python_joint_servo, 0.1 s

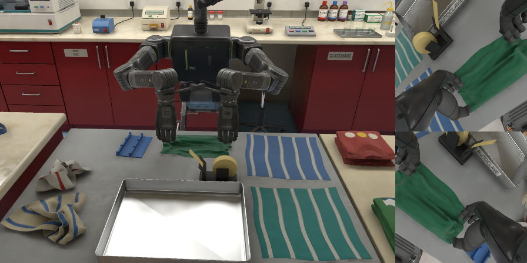R joints 94 15 -66 64 70 -102 38, 594 -84 864, -51 -6 -86, 85 8 -52, 49, tips 14 15 125, 21 79 125, 4 79 125, -12 79 122, -28 82 109. L joints 92 20 -65 68 70 -103 39, 589 115 865, -51 4 -86, -86 7 51, 49, tips 15 -15 124, 21 -79 125, 4 -79 125, -12 -80 121, -28 -82 109. Torso joints 170. Base. Camera 1700 85 1520, -86 -5 -51, -6 100 0
right.servo_j([1.635, 0.260, -1.159, 1.111, 1.214, -1.775, 0.669])
right.gripper.move(0.049)
right.move_thumb(0.014, 0.015, 0.125)
right.move_index(0.021, 0.079, 0.125)
right.move_middle(0.004, 0.079, 0.125)
right.move_ring(-0.012, 0.079, 0.122)
right.move_little(-0.028, 0.082, 0.109)
left.servo_j([1.610, 0.347, -1.128, 1.193, 1.213, -1.793, 0.675])
left.gripper.move(0.049)
left.move_thumb(0.015, -0.015, 0.124)
left.move_index(0.021, -0.079, 0.125)
left.move_middle(0.004, -0.079, 0.125)
left.move_ring(-0.012, -0.080, 0.121)
left.move_little(-0.028, -0.082, 0.109)
torso.move(0.170)
base.move(0.000, 0.000, 0.000)

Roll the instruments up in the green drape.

right.servo_j([1.644, 0.327, -1.171, 1.268, 1.191, -1.724, 0.748])
right.gripper.move(0.053)
right.move_thumb(0.014, 0.012, 0.124)
right.move_index(0.021, 0.080, 0.125)
right.move_middle(0.004, 0.080, 0.125)
right.move_ring(-0.012, 0.081, 0.122)
right.move_little(-0.027, 0.083, 0.109)
left.servo_j([1.619, 0.411, -1.140, 1.344, 1.185, -1.742, 0.749])
left.gripper.move(0.053)
left.move_thumb(0.015, -0.013, 0.124)
left.move_index(0.021, -0.080, 0.125)
left.move_middle(0.004, -0.081, 0.125)
left.move_ring(-0.012, -0.081, 0.121)
left.move_little(-0.028, -0.083, 0.109)
torso.move(0.169)
